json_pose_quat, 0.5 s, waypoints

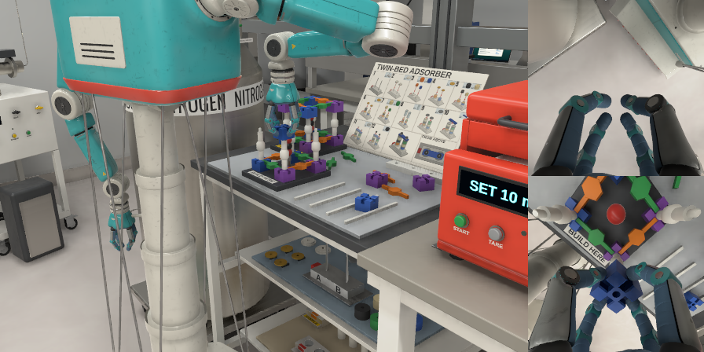R 257 -201 1023, 1 1 -100, -25 -97 -2, 34, tips 0 -24 122, 24 0 122, 0 24 122, -23 0 122. L 82 341 593, 0 0 -100, 0 -100 0, 20, tips 0 17 123, 17 0 123, 0 -17 123, -17 0 123. Base. Camera -755 -1005 1361, 71 62 -34, 64 -76 -4
{"right": {"position": [0.257, -0.201, 1.023], "rotation": [0.008, -0.992, 0.128, -0.003], "gripper": 0.034, "thumb": [0.000, -0.024, 0.122], "index": [0.024, 0.000, 0.122], "middle": [0.000, 0.024, 0.122], "ring": [-0.023, 0.000, 0.122]}, "left": {"position": [0.082, 0.341, 0.593], "rotation": [0.000, -1.000, 0.000, 0.001], "gripper": 0.020, "thumb": [0.000, 0.017, 0.123], "index": [0.017, 0.000, 0.123], "middle": [0.000, -0.017, 0.123], "ring": [-0.017, 0.000, 0.123]}, "base": [0.000, 0.000, 0.000]}

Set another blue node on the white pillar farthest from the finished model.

{"right": {"position": [0.257, -0.201, 1.015], "rotation": [0.000, -0.991, 0.130, -0.004], "gripper": 0.021, "thumb": [0.000, -0.024, 0.123], "index": [0.023, 0.000, 0.122], "middle": [0.000, 0.024, 0.123], "ring": [-0.022, 0.000, 0.122]}, "left": {"middle": [0.000, -0.016, 0.123]}, "base": [-0.001, 0.000, 0.000]}
